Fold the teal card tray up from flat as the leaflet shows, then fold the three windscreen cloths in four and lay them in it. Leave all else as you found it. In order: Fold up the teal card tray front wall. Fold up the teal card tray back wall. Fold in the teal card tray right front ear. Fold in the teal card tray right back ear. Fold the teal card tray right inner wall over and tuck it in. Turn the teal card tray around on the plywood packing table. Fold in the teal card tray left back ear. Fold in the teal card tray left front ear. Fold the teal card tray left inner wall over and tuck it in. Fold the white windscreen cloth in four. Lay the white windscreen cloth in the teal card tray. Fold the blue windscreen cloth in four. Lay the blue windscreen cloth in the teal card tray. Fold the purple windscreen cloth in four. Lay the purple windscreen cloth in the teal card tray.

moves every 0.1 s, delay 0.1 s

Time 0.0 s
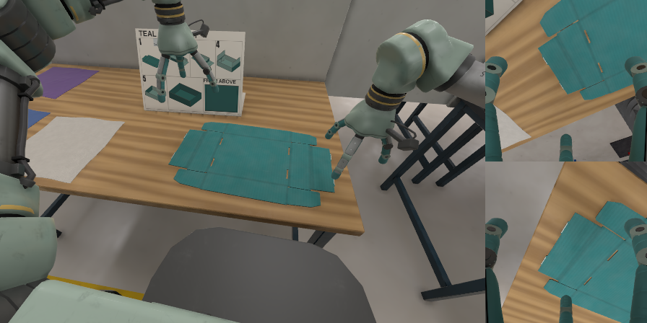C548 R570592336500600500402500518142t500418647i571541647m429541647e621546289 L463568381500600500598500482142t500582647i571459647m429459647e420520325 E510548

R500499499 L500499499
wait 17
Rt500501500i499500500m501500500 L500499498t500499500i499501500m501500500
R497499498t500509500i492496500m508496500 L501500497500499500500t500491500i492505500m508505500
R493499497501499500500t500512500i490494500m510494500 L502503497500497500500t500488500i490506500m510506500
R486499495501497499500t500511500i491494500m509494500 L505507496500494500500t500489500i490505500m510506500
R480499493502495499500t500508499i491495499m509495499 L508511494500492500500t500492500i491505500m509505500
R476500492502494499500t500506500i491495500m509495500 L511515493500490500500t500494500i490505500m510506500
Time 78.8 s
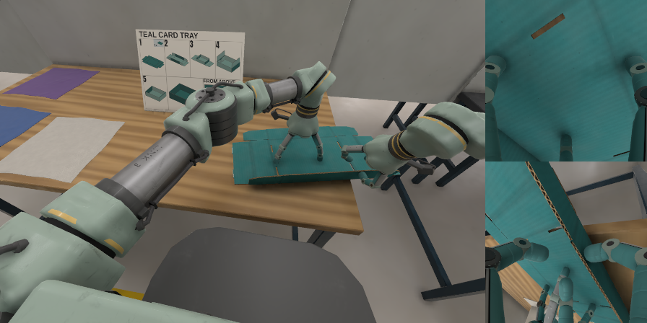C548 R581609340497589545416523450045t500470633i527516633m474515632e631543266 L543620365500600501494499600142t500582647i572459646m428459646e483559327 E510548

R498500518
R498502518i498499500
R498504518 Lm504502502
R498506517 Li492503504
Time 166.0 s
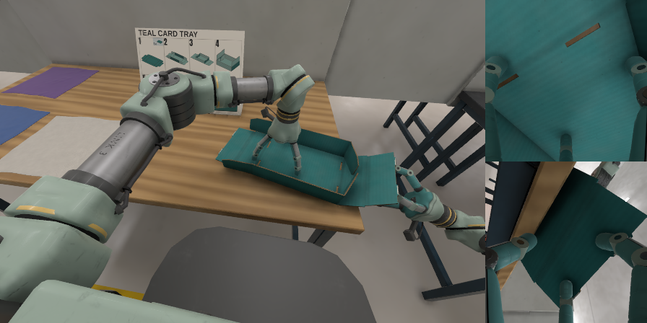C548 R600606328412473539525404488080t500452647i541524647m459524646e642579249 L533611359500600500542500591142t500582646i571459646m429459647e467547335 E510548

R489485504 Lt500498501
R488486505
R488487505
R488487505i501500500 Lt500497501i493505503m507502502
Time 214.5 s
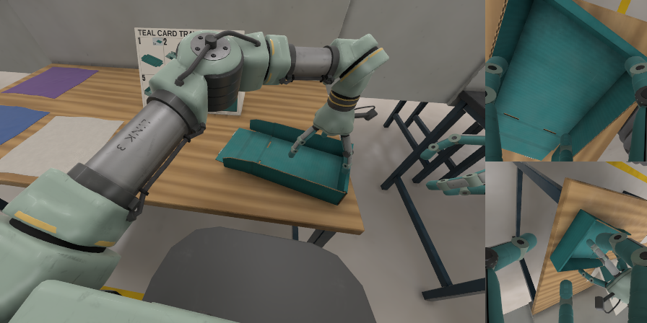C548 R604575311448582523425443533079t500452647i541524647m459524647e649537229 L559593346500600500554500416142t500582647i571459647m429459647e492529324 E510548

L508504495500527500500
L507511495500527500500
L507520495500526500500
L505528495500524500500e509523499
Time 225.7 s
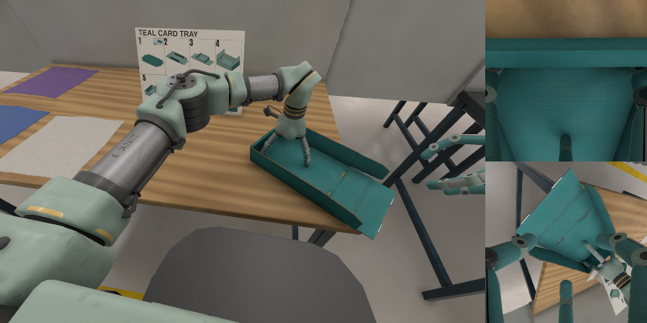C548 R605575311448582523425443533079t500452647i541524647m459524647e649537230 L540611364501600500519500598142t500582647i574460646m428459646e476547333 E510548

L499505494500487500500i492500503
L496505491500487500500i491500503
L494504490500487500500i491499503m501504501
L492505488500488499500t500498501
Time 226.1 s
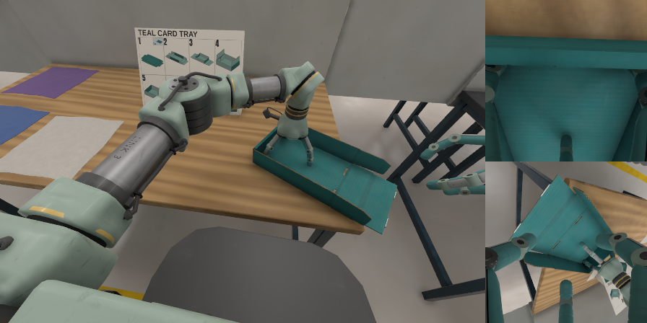C548 R604575311448582523425443533079t500452647i541524647m459524647e649537229 L539611363500600500507500600142t500583646i572461646m428459646e475548333 E510548

L490505487500488499500i492497502m501503502
L488505486500489499500
L487505486500490499500t500498501i493496502m503502502
L488505489500491499500i493496501m504501501
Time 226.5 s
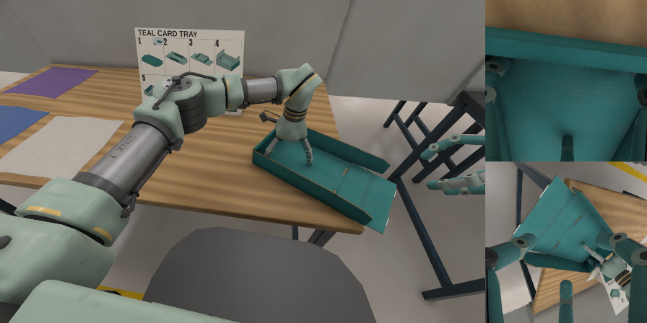C548 R604575311447582523425442533079t500452647i541524647m459524647e649538229 L537611360499600500497500600142t500583646i570461647m426461646e471549334 E510548

L490506492500492499500t500498501i494496501
L493507495m505500502
L496508496500495499500i495496501m505500502
L497509497m505500502
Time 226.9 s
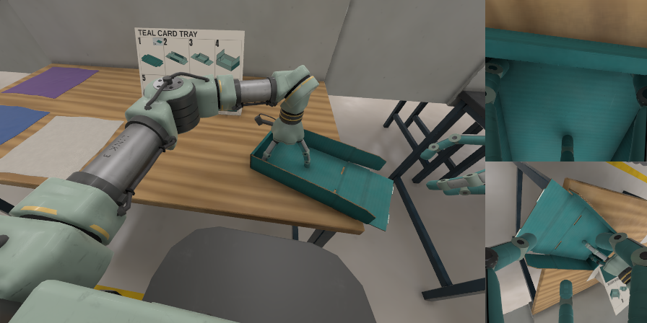C548 R604575311448582523425442533079t500452647i541524647m459524647e649538229 L535611358500600500491500600142t500582647i570460647m427460646e468549334 E510548

Li495496501m506500502
hold
hold
R495499498500501500500
R490499496 Lm506501502
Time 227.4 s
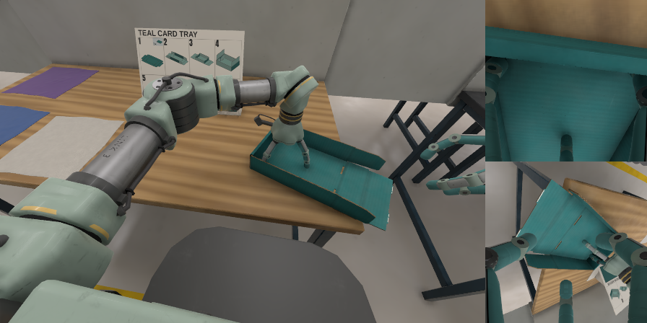C548 R604575311448582524425442533079t500452647i541524647m459524647e649537229 L535611358500600500490500600142t500582647i571459647m428459646e468549334 E510548

R481499493
R473499490501502501500
R467500488
R464501487501503501500 Lm506501502
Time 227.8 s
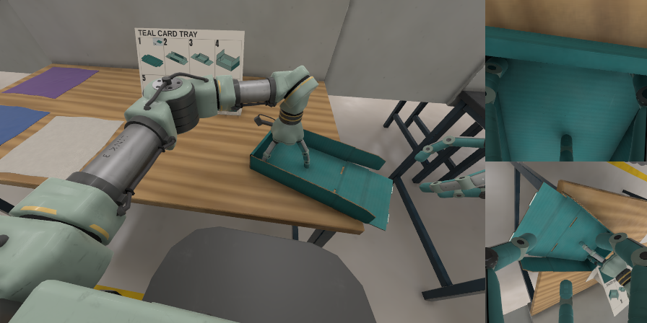C548 R598575309448581525426442534079t500452647i541524647m459524647e649538228 L535611358500600500490500600142t500582647i571459647m428459646e468549334 E510548

R464502487 Li495496501m507501502
R465503488500502502500
R467503489501502502500
R468504490501502502500
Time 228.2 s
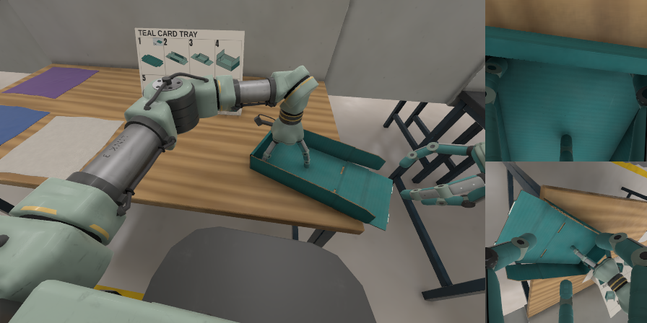C548 R588576305447581526428441535079t500452647i541524647m459524647e649539228 L535611358500600500490500599142t500582647i571459647m428459646e468549334 E510548

R470504491501503502500
R471505492
R473505493501502502500 Lm507501503
R475506493501502502500e499496504
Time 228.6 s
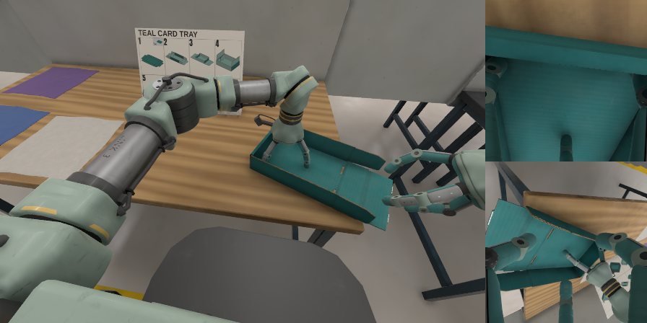C548 R579578303447580529429439537079t500452647i541524647m459524647e649539228 L535611358500600500490500599142t500582647i571459647m428459646e468549334 E510548

R477507494501502502500
R479508495501503502500
R480508496 Li494497501
R482509497501503501500 Lm508501502
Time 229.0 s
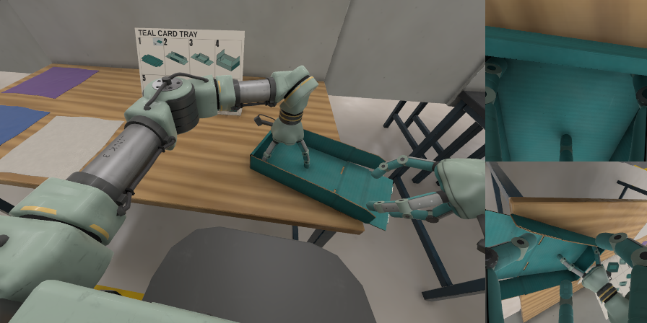C548 R573580301446578531432438538079t500452647i541524647m459524647e649538229 L535611358500600500490500599142t500582647i571459646m429459647e468549334 E510548

R484509498501502501500
R486510499501502501500 Li494498502
R488510500501502502500
R489512500
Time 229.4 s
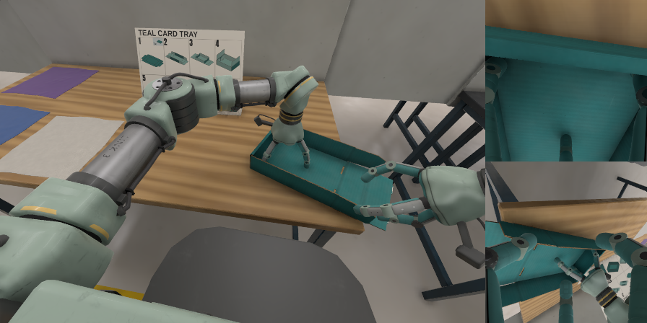C548 R569583301446577533433436539079t500452647i541524647m459524647e649538231 L535611358500600500490500599142t500582647i571459647m429459646e468549334 E510548

R490515501 Lm507501503
R491518502
R493522503
R495524504
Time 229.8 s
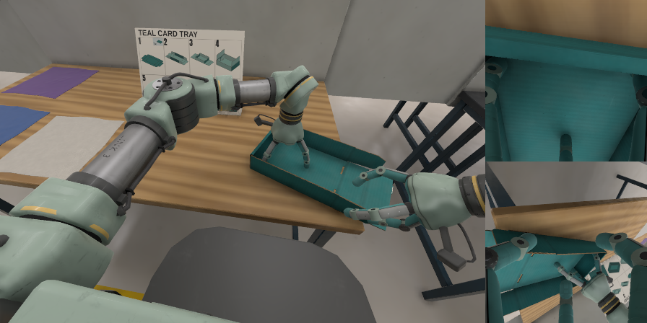C548 R566589302445577533434436539079t500452647i541524647m459524647e649538234 L535611358500600500490500599142t500582647i571459647m429459647e468549334 E510548

R497521504
R498516504
R498509502
hold
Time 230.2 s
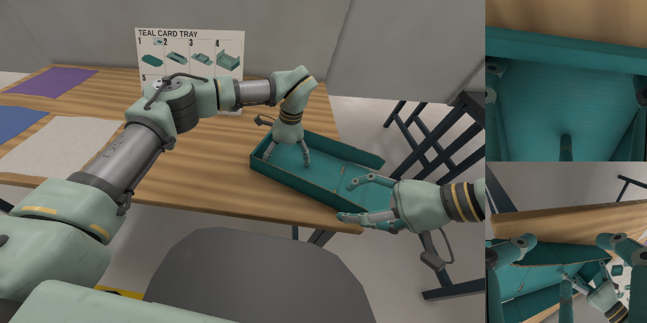C548 R566595303445576533434436539079t500452647i541524647m459524647e649540236 L535611358500600500490500599142t500582647i571459647m429459647e468549334 E510548

hold
Li494499501
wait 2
Lm507502502
Li494499502
R499498500
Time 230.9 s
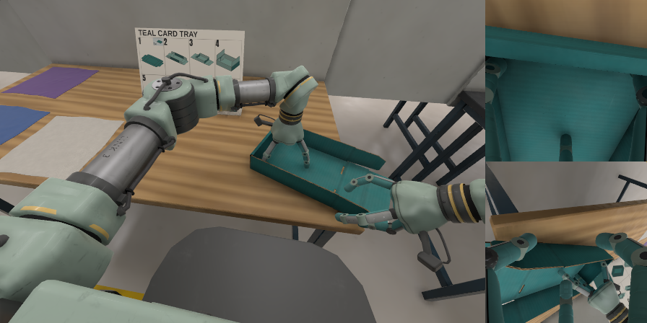C548 R566595303445577533434436539079t500452647i541524647m459524647e649540236 L535611358500600500490500599142t500582646i571459646m429459646e468550334 E510548

hold
Lt500498501
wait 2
R500499502 Li494499502
R501499505
R504500510
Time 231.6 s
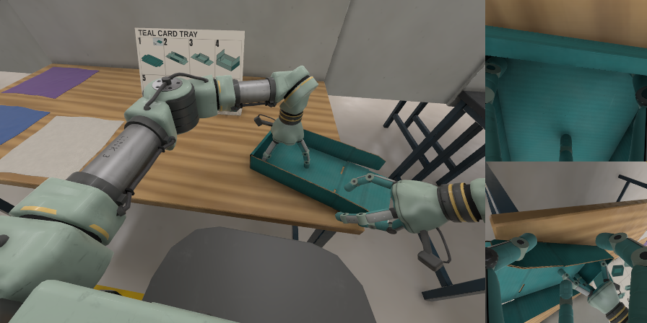C548 R566595304445577533434436539079t500452647i541524647m459524647e649540237 L535611358500600500490500599142t500582647i571459646m429459646e468549334 E510548

R507500514 Li493499503
R511500518 Lm506502503
R513499519
R512499521
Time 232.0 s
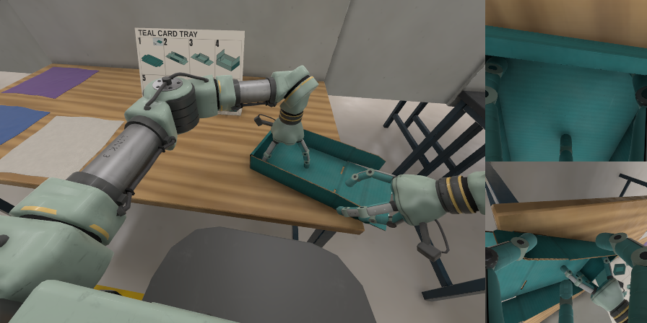C548 R569595308445577533434436539079t500452647i541524647m459524647e649539238 L535611358500600500490500599142t500582647i571459647m429459647e468549334 E510548

R509499522
R506499524 Li494499501
R504499525
R502498525t500499500
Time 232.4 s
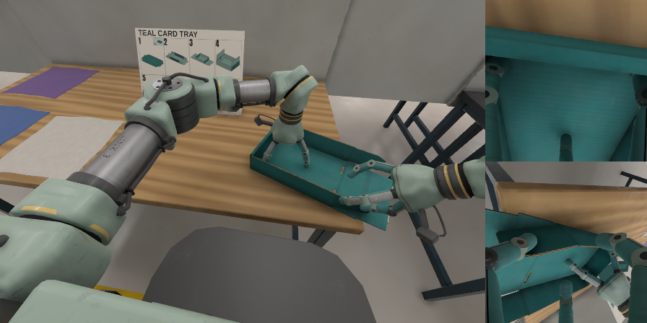C548 R572595315445577533434436539079t500452647i541524647m459524647e648538242 L535611358500600500490500599142t500582647i571459647m429459647e468549334 E510548

R500499525
R496499525 Lm506501502
R493499525e492491527
R489499524 Lt500497501
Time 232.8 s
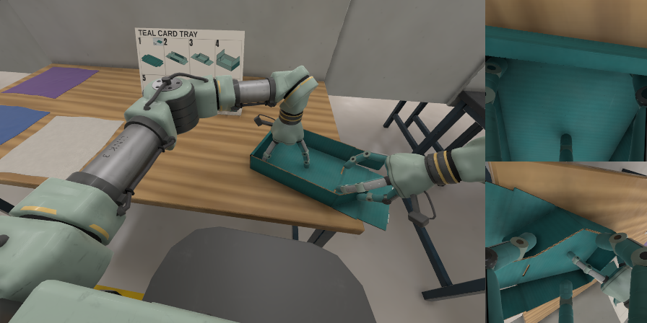C548 R571595323445577533434436539080t500452647i541524647m459524647e646537249 L535611358500600500490500599142t500582647i571459646m429459647e468550334 E510548

R487499522
R484499520 Li494500502
R482499518 Lm506502501
R479499516
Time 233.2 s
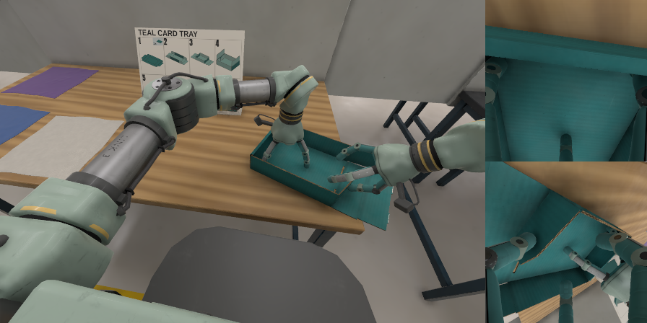C548 R567595329445577533434436539080t500451647i541524647m459524647e643534257 L535611358500600500490500599142t500582647i571459646m429459647e468549334 E510548

R477499514t500501500
R475499511
R474499508
R474499505 Li493500502
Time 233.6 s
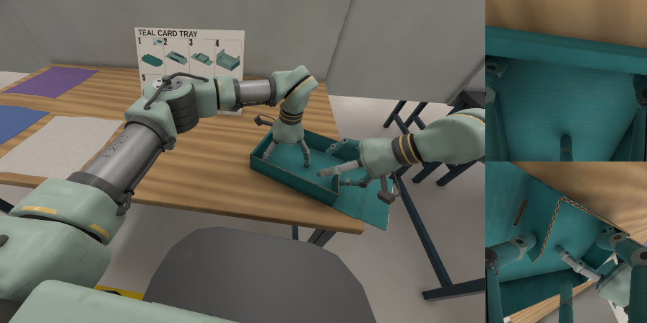C548 R561595333445577533434436539080t500451647i541524647m459524647e640532264 L535611358500600500490500599142t500582647i571459646m429459646e468549334 E510548

R473498502 Lm506501503
R473498499
R474499497
R477499495t500502500e494502513
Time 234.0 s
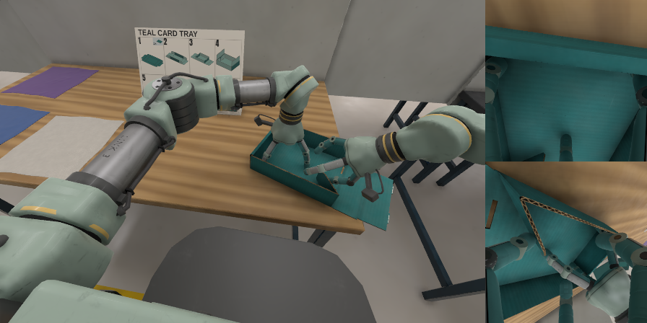C548 R553595333445577533434436539080t500451647i541524647m459524647e637531270 L535611358500600500490500599142t500582647i571459646m429459647e468549334 E510548

R478500493e498521511 Lt500498501
R482499492e502539507
R486499492e504547504
R491499494500501500500e503540502 Li493500503
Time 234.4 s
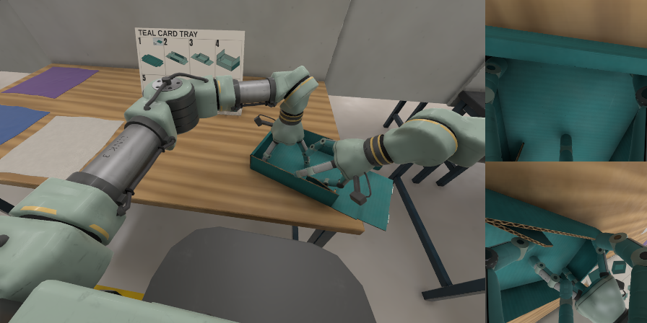C548 R547595331445577533434436539079t500452647i541524647m459524647e637539272 L535611358500600500490500599142t500582647i571459646m429459647e468550334 E510548

R494499496e502526501
hold
hold
hold
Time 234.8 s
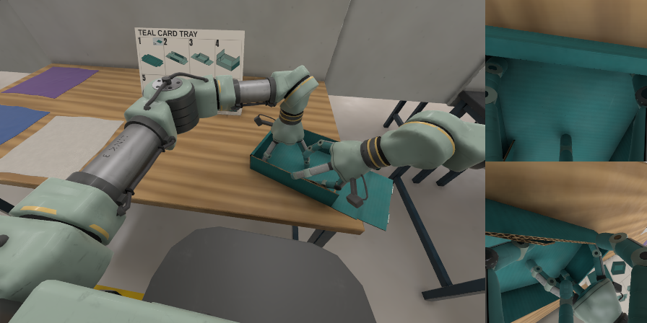C548 R546595330445577534434436540079t500453647i541524647m459524647e637545273 L535611358500600500490500599142t500582647i571459647m429459647e468549334 E510548

hold
Rt500500499 Lt500498500
Lm505502502
Rt500499500
Li493500502
Lt500498501
hold
hold
Li494500501
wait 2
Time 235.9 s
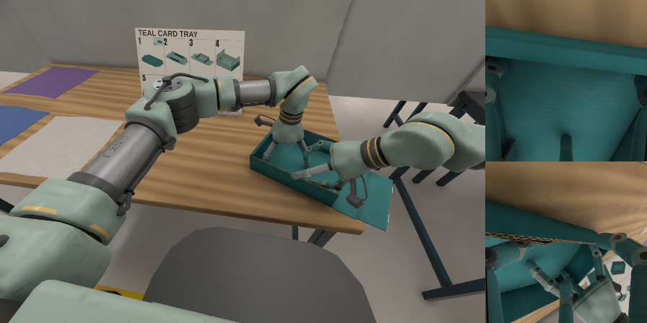C548 R546595330445577534434436540080t500452646i541524647m459524647e637545273 L535611358500600500490500599142t500582646i571459646m429459647e468550334 E510548

L497509498t500497502
hold
Lt500496502i494500503
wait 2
Lt500497501m505501502
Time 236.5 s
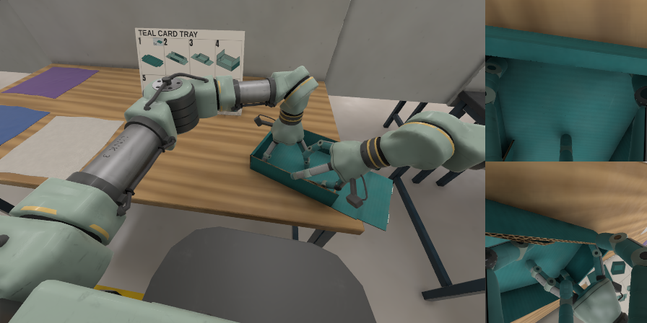C548 R546595330445577534434436540080t500452647i541524647m459524647e637545273 L535611358500600500490500599142t500582647i571459647m429459647e468549334 E510548

Rt500500501
hold
hold
Li494501502
Lt500498501m505502502
hold
Rt500500499
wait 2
Lt500498500
hold
Li494500501
hold
Lt500498501
hold
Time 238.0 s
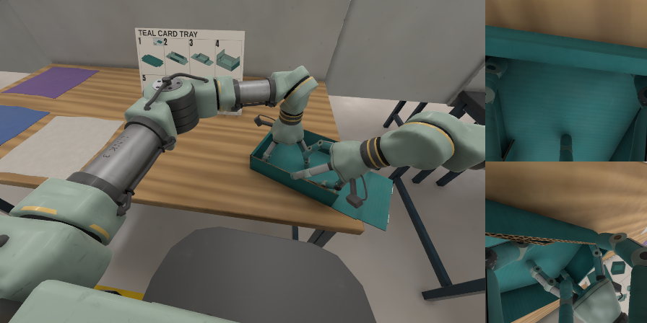C548 R546595330445577534434436540080t500452646i541524647m459524647e637545273 L535611358500600500490500599142t500582646i571459646m429459647e468550334 E510548

hold
Lm505501501
Li493500503
Lt500497501
Lm505501502
hold
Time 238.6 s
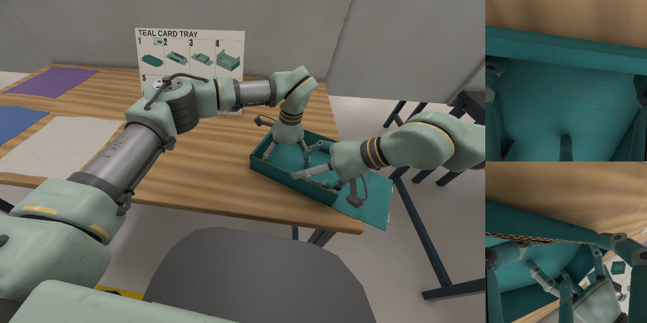C548 R546595330445577534434436540080t500452646i541524647m459524647e637545273 L535611358500600500490500599142t500582646i571459647m429459646e468550334 E510548

Lt500497502
hold
Lt500496502
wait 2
Lt500497501i493501503
hold
Rt500500501 Lm505502503
hold
Lt500498501
Li494501502
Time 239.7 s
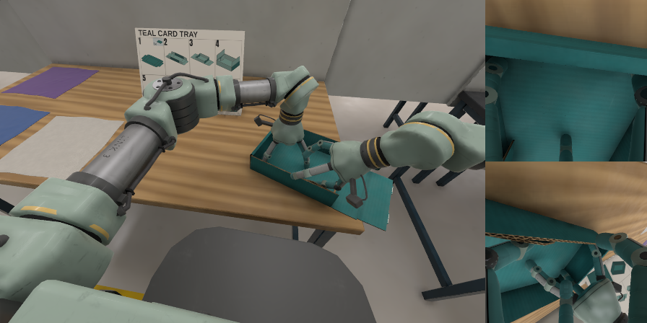C548 R546595330445577534434436540080t500452647i541524647m459524647e637545273 L535611358500600500490500599142t500582647i571459647m429459647e468549334 E510548

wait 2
R502499502t500500499 Lt500498500m505502501
R505499504
R512499507
R519499509
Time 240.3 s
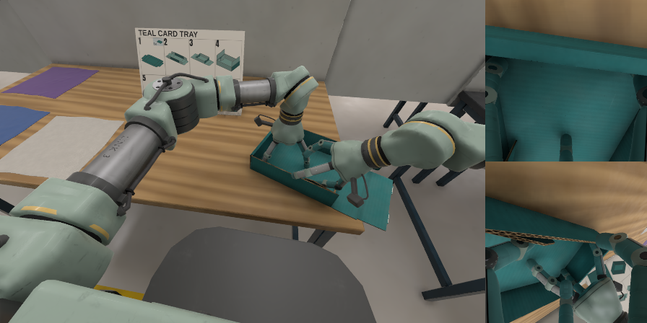C548 R548595331445577534434436540080t500452646i541524647m459524647e638545272 L535611358500600500489500599142t500582646i571459647m429459646e469549334 E510548

R525499508 Lt500498501
R529499506 Li494501501
R530499501
R531499497 Li494500501
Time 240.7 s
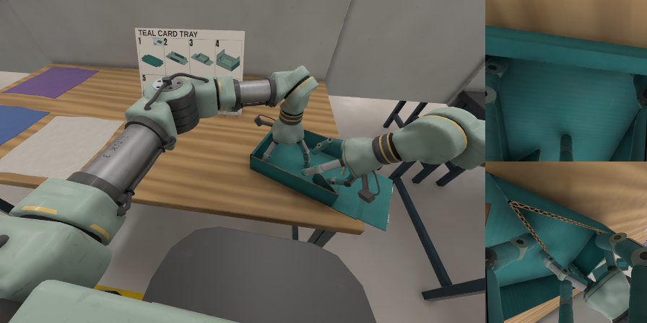C548 R556595333445577534434436540080t500452646i541524647m459524647e640546267 L535611358500600500490500599142t500583646i571459646m429459646e468550334 E510548

R530499493 Lm505501502
R529499489
R526499485
R523499482 Li494500503
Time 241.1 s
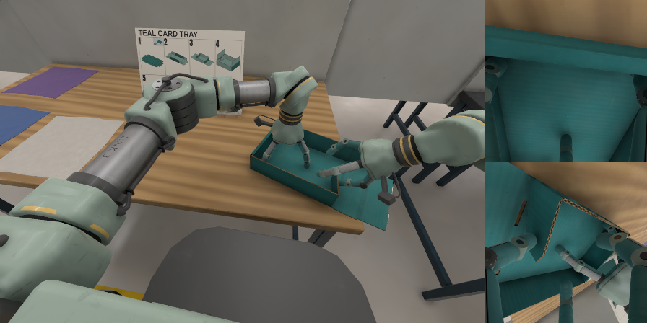C548 R565595331445577534434436540080t500452646i541524647m459524647e644546259 L535611358500600500490500599142t500582646i571459646m429459646e468550334 E510548

R517498483
R511499486
R505499491
R502499495
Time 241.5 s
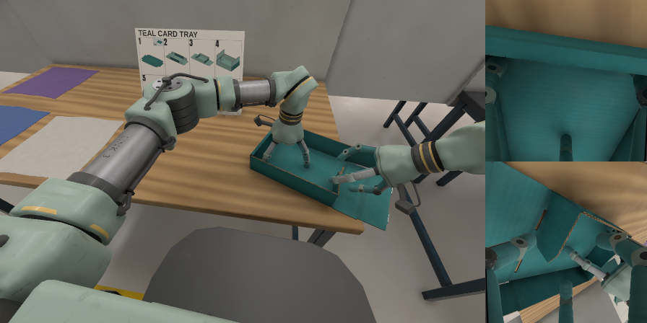C548 R570595326445577534435436540080t500452646i541524647m459524647e646547252 L535611358500600500489500599142t500582646i571459647m429459646e468550334 E510548

Lt500497501
hold
hold
R501498501
R505496502 Lm505502503
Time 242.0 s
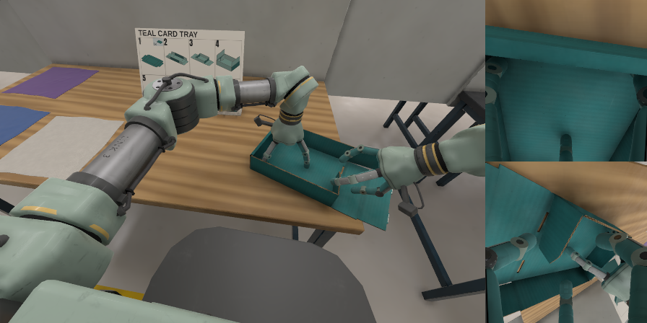C548 R570595326445577534434436540080t500452646i541524647m459524647e646547252 L535611358500600500489500599142t500582646i571459647m429459646e468550334 E510548

R512494506 Lt500497502
R518491509 Lt500496502
R522490512 Li494501502
R524489514
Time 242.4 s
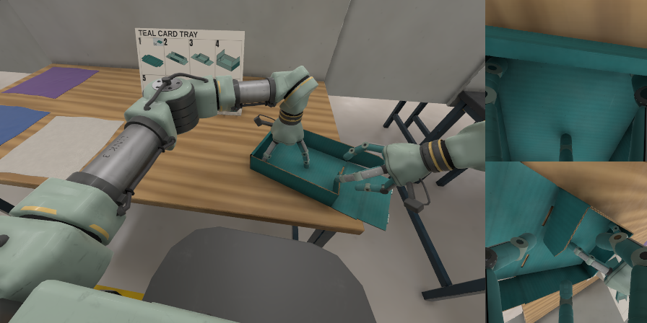C548 R575593328445577534434436540080t500452646i541524647m459524647e647546251 L535611358500600500489500599142t500582647i571459647m429459647e468550334 E510548

R524488516
R523487517 Lt500497501m505502501
R523486518
R522486519
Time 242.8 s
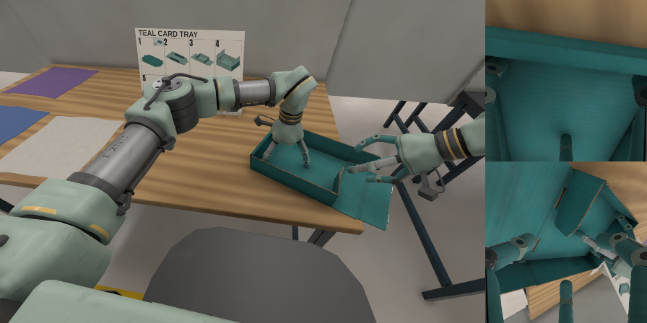C548 R582590333445577534434436540080t500452646i541524647m459524647e646546251 L535611358500600500489500599142t500582647i571459647m429459647e468550334 E510548

R522486521e496493512 Lt500497501
R520486522e496491512
R520488523e495493515
R519491523
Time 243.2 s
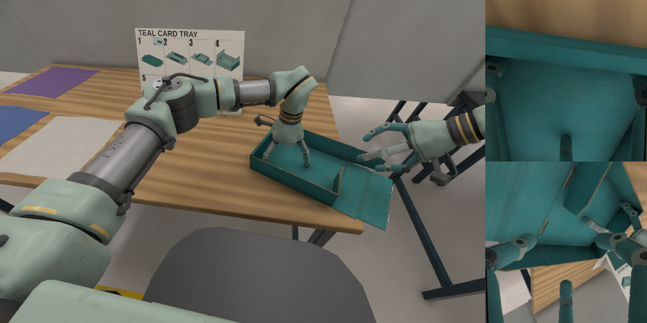C548 R589586340445577534434436540080t500452646i541524647m459524647e645543254 L535611358500600500489500599142t500582647i571459647m429459646e468549334 E510548

R519495526 Lt500498501
R518498528
R517500529
R515501529
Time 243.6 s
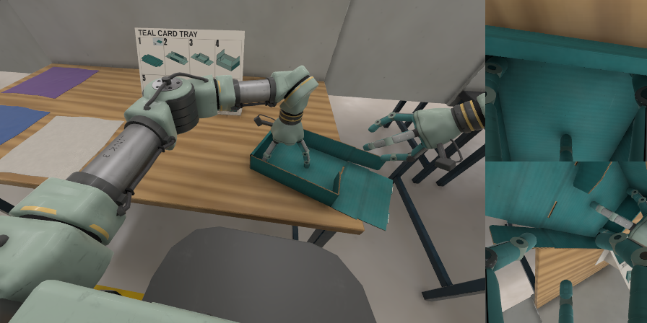C548 R594585348445577533434436540080t500452646i541524647m459524647e643543260 L535611358500600500489500599142t500582647i571459647m429459646e468549334 E510548

R512503526
R508507521 Lm504501502
R504514516
R502521512
